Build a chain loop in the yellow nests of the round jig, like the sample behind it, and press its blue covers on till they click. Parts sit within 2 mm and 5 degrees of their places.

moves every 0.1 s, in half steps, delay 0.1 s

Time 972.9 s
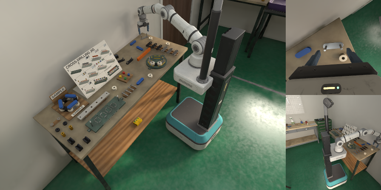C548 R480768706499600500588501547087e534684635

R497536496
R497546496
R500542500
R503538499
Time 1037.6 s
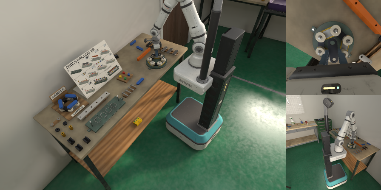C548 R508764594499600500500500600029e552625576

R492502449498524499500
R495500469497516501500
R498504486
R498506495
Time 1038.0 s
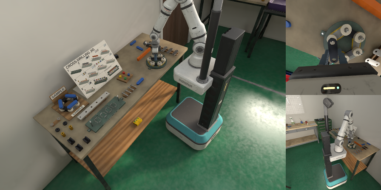C548 R506764587499600499513501599029e551625572

R498506499
hold
hold
hold
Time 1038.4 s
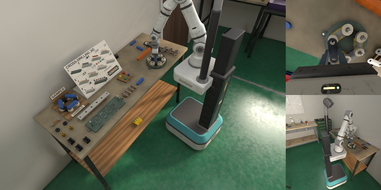C548 R506765587499600499512501599029e550625573

hold
R502518501501500498500
R502534501
R502538501
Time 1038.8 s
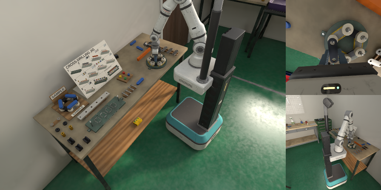C548 R506770587500600500512500599029e547627574

R500528500
R500520500
R500514500
hold
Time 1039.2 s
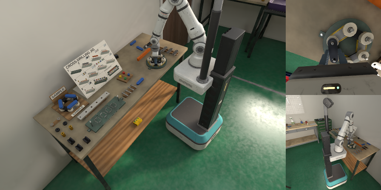C548 R506774587500600500512500599029e543630575

hold
hold
hold
R500502500502500501510
hold
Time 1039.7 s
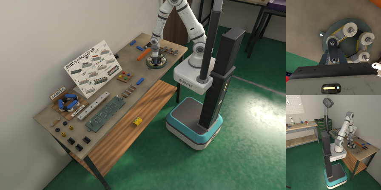C548 R506774587500600500513500599032e542630575

R500500500500500500500
hold
hold
hold
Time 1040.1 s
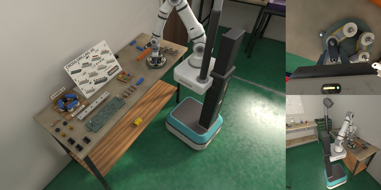C548 R506774587500600500513500599039e542630575

R499468502
R499440511500496500505
R495444542500482500500
R489472577500470500500
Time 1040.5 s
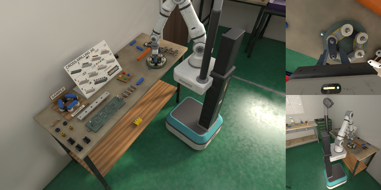C548 R506765590500600500507500600044e550626574

R481494598500462500500
R482500600500460500500
R485502599500460500500
R484502601503462499500
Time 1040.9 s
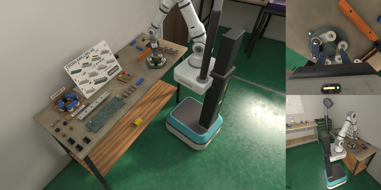C548 R502764613500600499477501597044e548629584

R482504600503462499500
R482502600502460501500
R482502600500460500500
R484502601500460500500
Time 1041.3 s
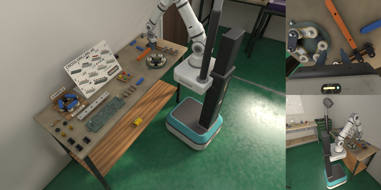C548 R498765634500600499450501587044e546634595

R483502599503460499500
R483502599502460501500
R483502599502460501500
R485504599500462500500
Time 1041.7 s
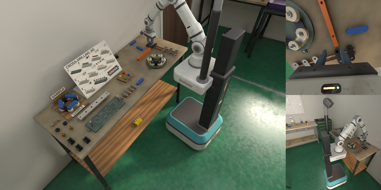C548 R495765652499600500430500572044e543642606

R485512593501468498500
R486520582502474501500
R490524557502484501500
R494522530
